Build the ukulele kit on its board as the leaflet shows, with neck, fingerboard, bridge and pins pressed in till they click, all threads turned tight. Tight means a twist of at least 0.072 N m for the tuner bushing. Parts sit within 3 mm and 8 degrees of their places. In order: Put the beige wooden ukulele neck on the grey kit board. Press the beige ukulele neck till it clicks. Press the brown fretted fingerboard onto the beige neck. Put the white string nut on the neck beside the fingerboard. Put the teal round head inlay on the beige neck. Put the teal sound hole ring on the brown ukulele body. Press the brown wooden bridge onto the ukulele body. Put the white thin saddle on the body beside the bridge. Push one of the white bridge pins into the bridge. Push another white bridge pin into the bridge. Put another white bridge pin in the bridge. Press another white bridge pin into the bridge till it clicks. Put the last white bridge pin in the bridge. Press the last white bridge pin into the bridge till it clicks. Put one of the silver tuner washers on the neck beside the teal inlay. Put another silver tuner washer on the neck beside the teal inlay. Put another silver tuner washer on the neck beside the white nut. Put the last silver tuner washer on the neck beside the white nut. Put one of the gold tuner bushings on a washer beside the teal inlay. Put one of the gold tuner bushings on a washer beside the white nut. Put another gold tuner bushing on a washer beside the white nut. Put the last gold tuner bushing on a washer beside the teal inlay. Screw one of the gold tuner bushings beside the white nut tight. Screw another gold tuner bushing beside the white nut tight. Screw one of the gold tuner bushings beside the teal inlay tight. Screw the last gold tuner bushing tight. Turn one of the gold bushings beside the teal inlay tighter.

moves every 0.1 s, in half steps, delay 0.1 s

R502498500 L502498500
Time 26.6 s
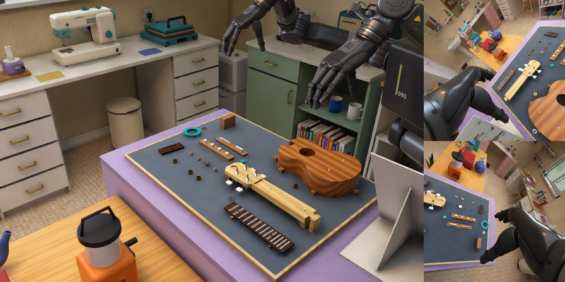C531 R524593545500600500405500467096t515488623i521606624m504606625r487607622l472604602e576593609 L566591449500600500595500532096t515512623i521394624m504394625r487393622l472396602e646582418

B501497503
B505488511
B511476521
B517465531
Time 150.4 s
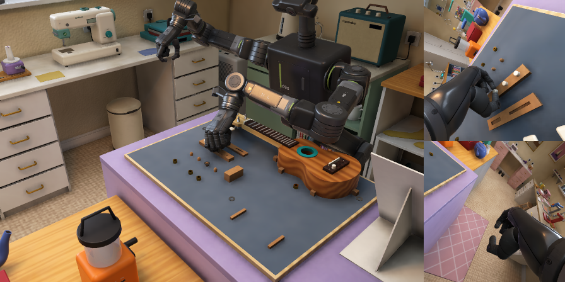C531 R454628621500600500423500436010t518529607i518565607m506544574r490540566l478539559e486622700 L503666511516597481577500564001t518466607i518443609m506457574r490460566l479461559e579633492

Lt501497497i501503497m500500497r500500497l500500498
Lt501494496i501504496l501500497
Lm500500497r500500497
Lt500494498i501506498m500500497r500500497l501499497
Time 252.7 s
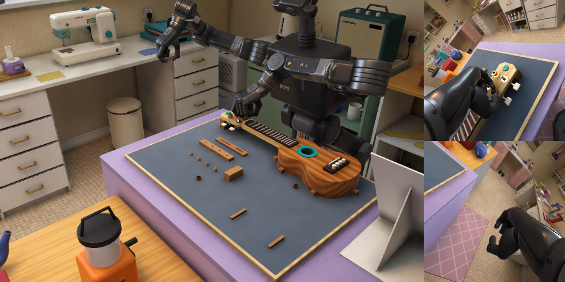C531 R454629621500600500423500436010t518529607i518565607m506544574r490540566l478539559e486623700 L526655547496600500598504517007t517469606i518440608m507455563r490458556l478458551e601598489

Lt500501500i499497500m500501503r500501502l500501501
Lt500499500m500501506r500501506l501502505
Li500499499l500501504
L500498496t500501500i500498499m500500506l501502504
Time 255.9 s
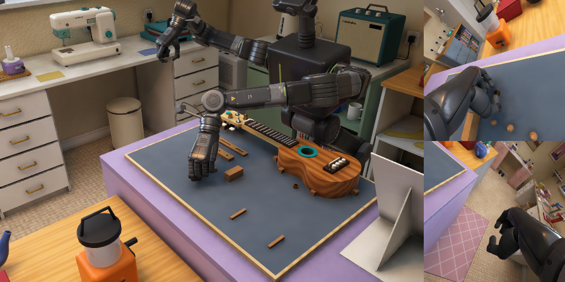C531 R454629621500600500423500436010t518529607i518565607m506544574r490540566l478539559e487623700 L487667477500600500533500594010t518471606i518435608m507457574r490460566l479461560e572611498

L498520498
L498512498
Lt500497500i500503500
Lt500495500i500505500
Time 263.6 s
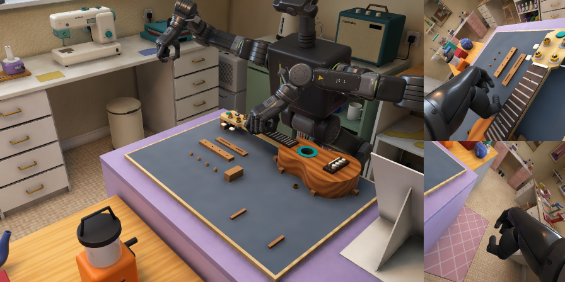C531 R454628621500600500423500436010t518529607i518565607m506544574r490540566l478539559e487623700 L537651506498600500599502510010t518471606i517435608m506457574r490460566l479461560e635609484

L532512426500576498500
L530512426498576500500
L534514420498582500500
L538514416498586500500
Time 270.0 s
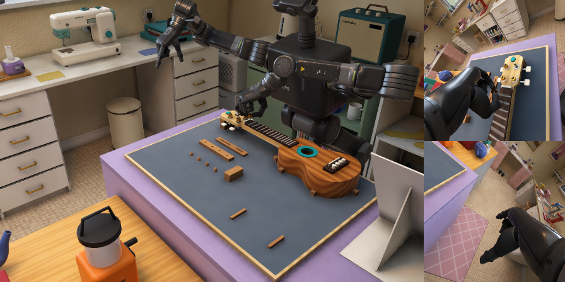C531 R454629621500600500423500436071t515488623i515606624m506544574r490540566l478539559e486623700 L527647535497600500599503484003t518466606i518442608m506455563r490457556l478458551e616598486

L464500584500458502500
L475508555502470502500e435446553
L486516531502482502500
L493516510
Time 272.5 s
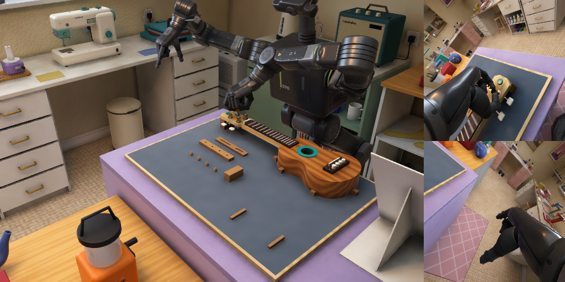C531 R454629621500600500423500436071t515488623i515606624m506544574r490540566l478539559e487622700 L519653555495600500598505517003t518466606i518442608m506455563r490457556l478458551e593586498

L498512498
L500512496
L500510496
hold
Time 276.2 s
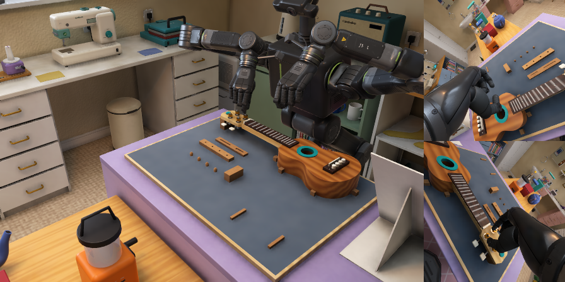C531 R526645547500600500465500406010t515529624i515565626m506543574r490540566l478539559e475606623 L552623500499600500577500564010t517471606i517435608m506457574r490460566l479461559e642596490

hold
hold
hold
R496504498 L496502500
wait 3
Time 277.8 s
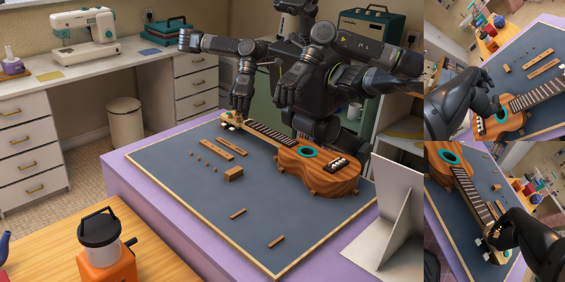C531 R526651547500600500466500406003t515533625i516559626m506544574r490540566l478539559e474609623 L552623500499600500577500564010t517471606i517435608m506457574r490460566l479461559e641596490

Rt501510497i502489496m500500497r500500497l500500498
Rt502514495i503485494l501500497
Ri502486494m500500497r500500497
Rt501515495i502484494m500500497r500500497l501501498
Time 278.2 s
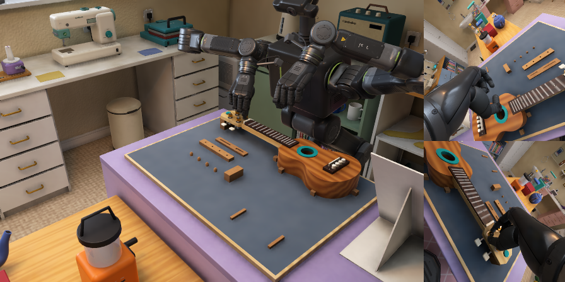C531 R526651547500600500465500406001t515534624i517557626m506544572r490540563l479539557e474609623 L551623500499600500577500564010t517471606i517435608m506457574r490460566l479461559e641596490

R498502498500510500500m500500497r500500497l501500498
R498502500500528500500m500500497r500500497l500500498
R498502500500554500500
R498502500500576500500t502515495m500500497r500501497l500500498
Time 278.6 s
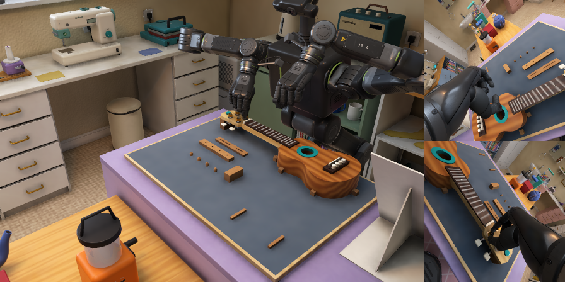C531 R526651547500600500455500411001t514534624i516557626m506544568r490540560l479540555e476607619 L552623500499600500577500564010t517471606i517435608m506457574r490460566l479461559e641596490

R498502500500596500500e566420430
R498502500500614500500m500500497l500501498e593380435
R498502500500626500500e617368438
R498502500500630500500m500501497r499501499l500501499e621394440
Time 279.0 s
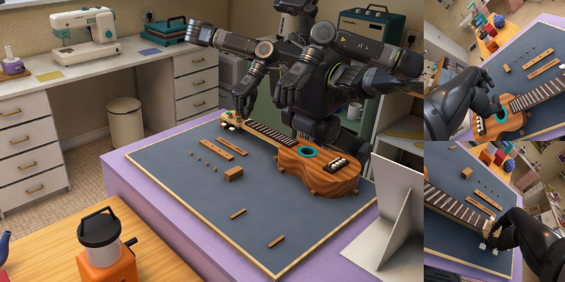C531 R526651547500600500409500458001t515534624i516557626m506544565r490541558l479540552e491589607 L552623500500600500577500564010t517471606i517435608m506457574r490460566l479461559e641596490

R498502498500630500500e587458437
R498502498500632500500e551514435
R496502498500630500500r500501499l500501499e523544441
R498502500500628500500
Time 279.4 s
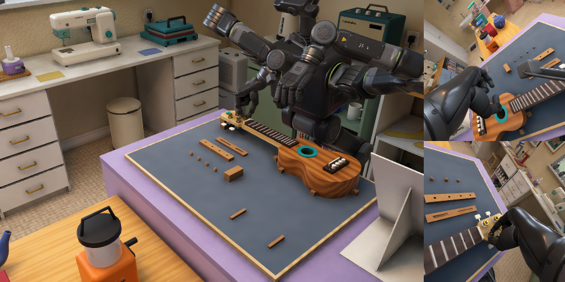C531 R526651547500600500410500544002t514534624i516557626m506545563r490542557l478541552e503588594 L552623500499600500577500564010t517471606i517435608m506457574r490460566l479461559e641596490

R498502500500628498500e515516475
R500502498500630498500
R500502498500628498500e480524501
R500502498500630498500e447552515
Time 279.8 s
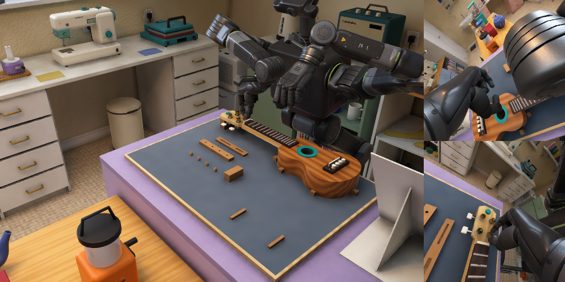C531 R526651547499600500465500594002t514534624i516557626m506545563r490542556l478542551e505592590 L552623500499600500577500564010t517471606i517435608m506457574r490460566l479461559e641596490

R498502498500630498500
R496502496500630500500t504515495r500501500
R498502496500630502500 L498500500
R498502496498630500500
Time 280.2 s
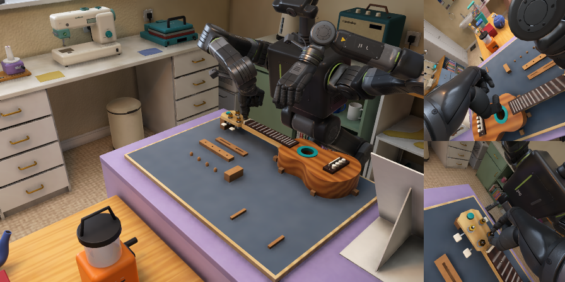C531 R527651547499600500558500581002t514534624i516557626m506545563r490543556l478542551e493599597 L552623500499600500577500564010t517471606i517435608m506457574r490460566l479461559e641596490

R496502496498630498500
R496502498498628498500
R496502498498630500500
R496502498498630500500
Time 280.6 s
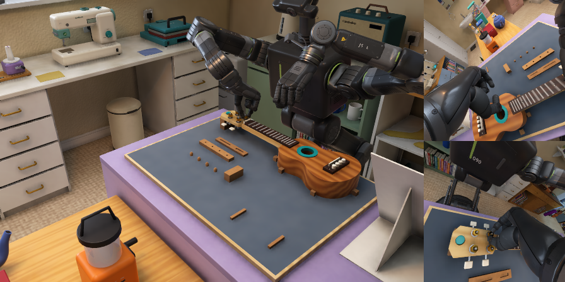C531 R527651547499600501600500508002t515534624i516557626m506545563r490543556l478542551e483594615 L552623500499600500577500564010t517471606i517435608m506457574r490460566l479461559e641596490

R496502498498622500500
R496502498498606500500
R496502498498584500500
R498502498496562500500
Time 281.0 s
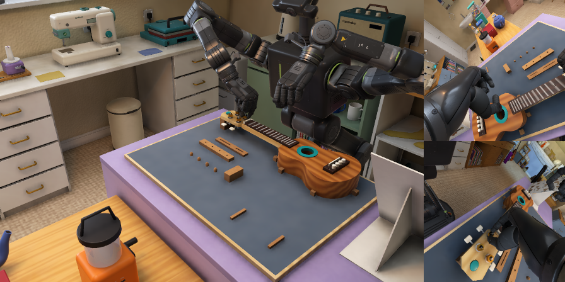C531 R526651546500600501576501435002t515534624i516557626m506545563r490543556l478542551e486581630 L552623501499600500577500564010t517471606i517435608m506457574r490460566l479461559e641596490

R498500498498538500500t501508498i501493498
R498500498500518500500t500501500i500501500
R498498498t500499500i500501500
R498496498t501499500i500502500
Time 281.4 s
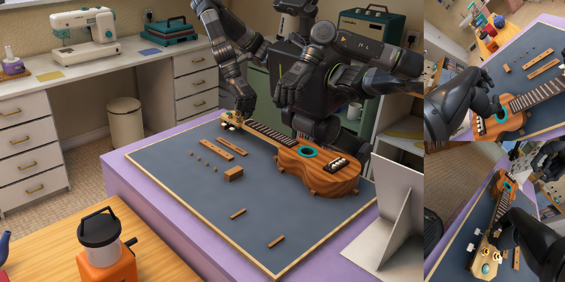C531 R526651546500600500559500419004t515532625i516558626m506545563r490543556l478542551e490575632 L552623500499600500577500564010t517471606i517435608m506457574r490460566l479461559e641596490

R498494500498488500500t501501500i500499500
R498494502500470500500t501500500i500501500
R496494502500446500500t500495500i499507500m500500502r500499502l500499501
R496496500500424500500t499496500m500499505r500497503l501498503
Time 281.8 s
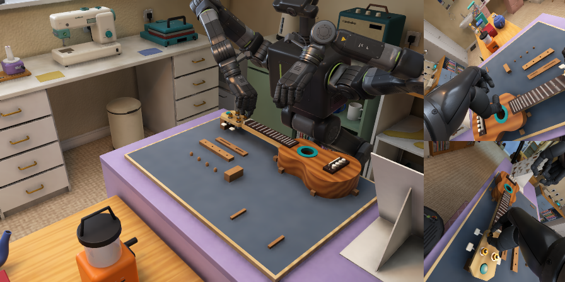C531 R527650547500600500565500424004t516532625i516558626m506545563r490543556l478542551e488578632 L552622500499600500577500564010t517471606i517435608m506457574r490460566l479461559e641596490

R496498500500404500500m500497506r500497504l501498506
R498500500502386500500m500500505r500499506l500500504
R500500498502374500500m500501504l500499503
R500502498500370500500m500501504r500499503l500500502e529536396
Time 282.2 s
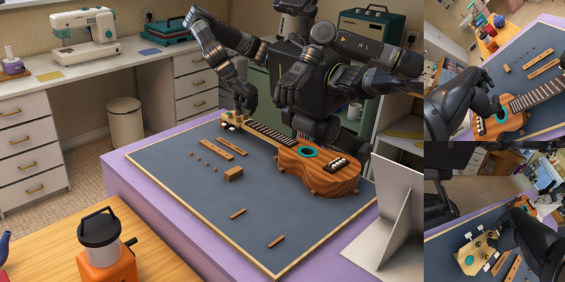C531 R526648547500600500599500485011t515528625i515566626m506544569r490540562l478540556e482594617 L551623500499600500577500564010t517471606i517435608m506457574r490460566l479461559e641596490

R498504498500370500500m500500502r500500502
R498502500502370502500m500500502r500500502l500500502
R498504498502368502500t500501500m500500502
R498502496502370502500e560498431
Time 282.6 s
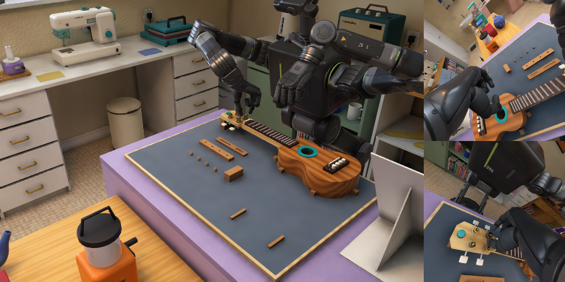C531 R526648548500600499574500567012t515528625i515566626m507544572r490540565l478540559e491600598 L552623500499600500577500564010t517471606i517435608m506457574r490460566l479461559e641596490

R498504498500372502500r500500501l501500501e570454456
R496502498500372504500e579420476
R496502500500368504500e570418492
R496502498500368502500
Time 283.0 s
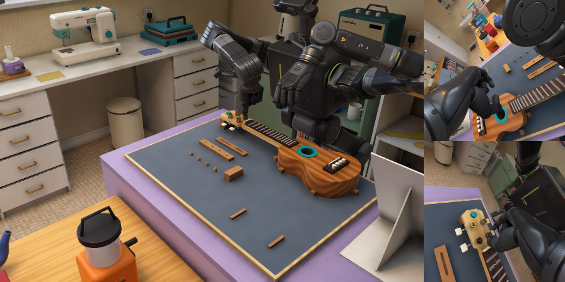C531 R526648547500600499497501600011t515529625i515566626m507544574r490540566l479539560e504591591 L552622500499600500577500564010t517471606i517435608m506457574r490460566l479461559e641596490

R494504498500370500500e513462517
R494502498500370500500
R496500498500370502500
R498500498500372500500e485456553
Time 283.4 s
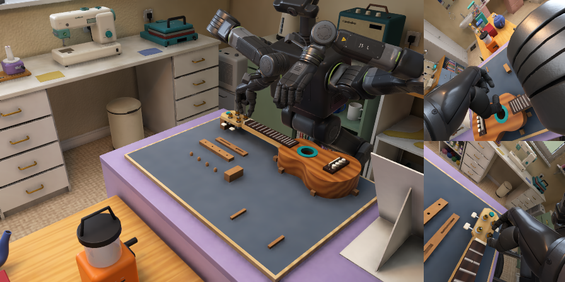C531 R526649547500600500428500570011t515529625i515566626m507544574r490540566l479539560e505587593 L552623500499600500577500564010t517471606i517435608m506457574r490460566l479461559e641596490

R498502498500372500500e492434575
R496502498500372500500
R498502500500370500500
R498502498500370500500
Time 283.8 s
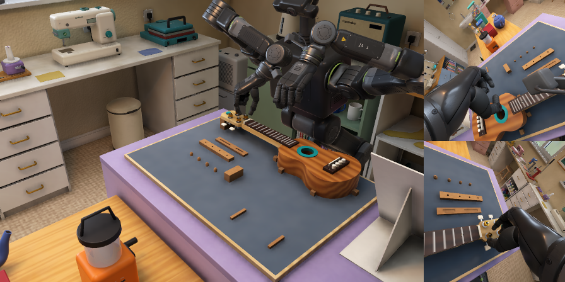C531 R526649547500600500400500490011t515529625i515566626m507544574r490540566l479539560e500580606 L552623500499600500577500564010t517471606i517435608m506457574r490460566l479461559e641596490

R496506498500378500500
R496510498500396500500
R498512498500418498500
R498514498500440498500
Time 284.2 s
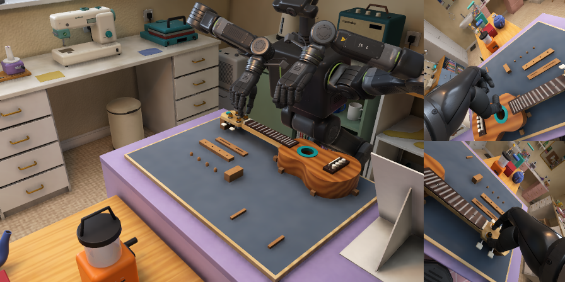C531 R526649547499600500439499421011t515529625i515566626m507544574r490540566l479539560e484588621 L551623500499600500577500564010t517471606i517435608m506457574r490460566l479461559e641596490

R498512498500460498500t500506500i501493500
R498510498500478500500
Rt500506500i501492500
R498502498500502498500t500501499i501492499
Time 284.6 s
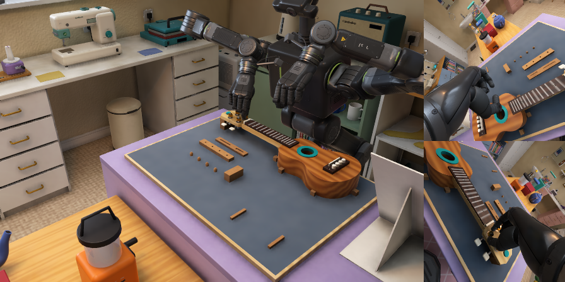C531 R526651547499600500467500406004t515533625i516560626m507544574r490540566l479539560e479594627 L552623500499600500577500564010t517471606i517435608m506457574r490460566l479461559e641596490

Rt500503499i500496499
Rt501508497i501492497m500500499r500500499l500500499
Rt502514496i502488495m500500497r500500497l500500497
Rt502517495i503485494
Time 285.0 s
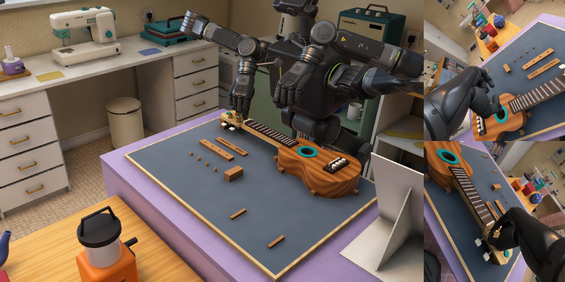C531 R526651547500600500466500406003t515533625i516558626m507544574r490540566l479539560e478595627 L552623500499600500577500564010t517471606i517435608m506457574r490460566l479461559e641596490

Rm500500497r500500497l501500497
R498502498500504500500m500500497r500500497l501501498
R498500498500520500500m500500497r500500497l501501498e519470489
R498500498500540500500t502515495m500500497r500500497l500500498
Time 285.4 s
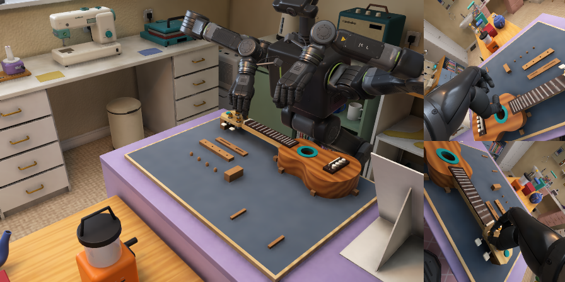C531 R526651547500600500464500407001t515534624i517557626m507544569r490540562l479540556e479593626 L552623500499600500577500564010t517471606i517435608m506457574r490460566l479461559e641596490

R498500498500566500500
R498502500500586500500m500500497r500501497l500500498
R498502500502606500500e576444422
R498502500502620500500
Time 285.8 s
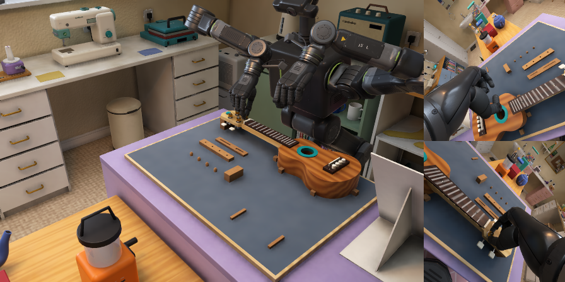C531 R526651547500600500432500427001t514535624i517557626m507544567r490540559l479540554e485588619 L552623500499600500577500564010t517471606i517435608m506457574r490460566l479461559e641596490

R498500500500628502500m500501497r499501498l500501498
R498502498500630502500
R498502498500630500500e554516425
R498502500500630500500t504515495r500502499l500501499e533534436
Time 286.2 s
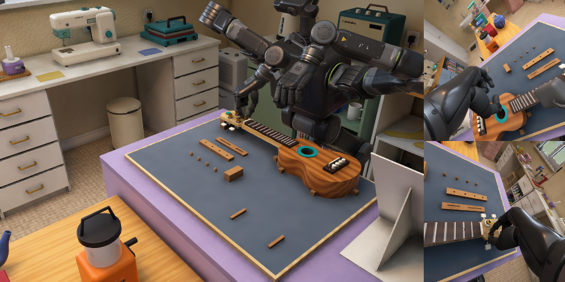C531 R526651547500600499401500513001t514535624i517557626m507545563r490541556l478541551e502584599 L552623500499600500577500564010t517471606i517435608m506457574r490460566l479461559e641596490

R500502500500628500500e517542449
R500502500502628500500e518526465
R500502498500628498500
R498500498500630498500e492518494
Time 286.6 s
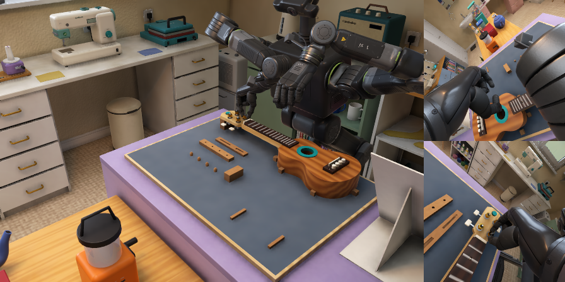C531 R527651547499600500445500584002t515534624i517557626m507545563r490543556l478542551e505591591 L552623500499600500577500564010t517471606i517435608m506457574r490460566l479461559e641596490

R498502498498630498500e462540504
R498502498500628500500e441554519
R496502498500630500500
R496502498500632500500
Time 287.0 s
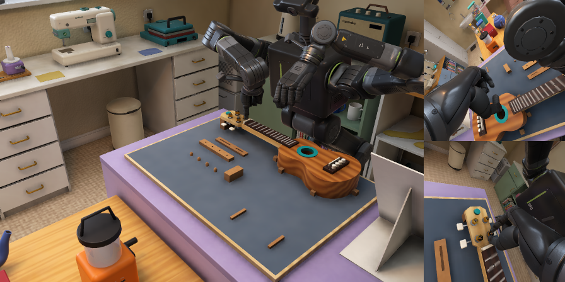C531 R527651547499600500528500596002t514534624i517557626m507545563r490543556l478542551e496601592 L552623500499600500577500564010t517471606i517435608m506457574r490460566l479461559e641596490

R496502496498630500500t505515495i501486495
R498502496498630498500
R496502496498632498500
R496502498498630498500
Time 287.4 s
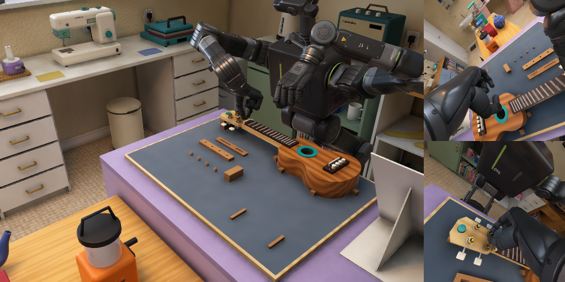C531 R527651547499600500587501549002t516534624i516557626m507545563r490543556l478542551e488600603 L552623500499600500577500564010t517471606i517435608m506457574r490460566l479461559e641596490

R496502498498630500500
R498502498498626500500
R498500498496612500500
R498500498496594498500
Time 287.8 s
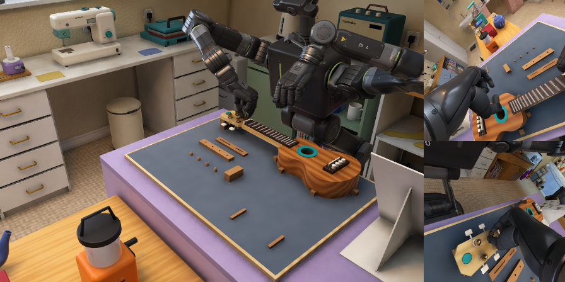C531 R526651546499600501590501455002t517534624i516557626m507545562r490543556l478542551e482588626 L552623501499600500577500564010t517471606i517435608m506457574r490460566l479461559e641596490

R498500498496572500500t501515495
R498500498498552500500t501512496i502489496
R498500498498528500500t500504499i500496499
R498498498500510500500t501500500i500501500
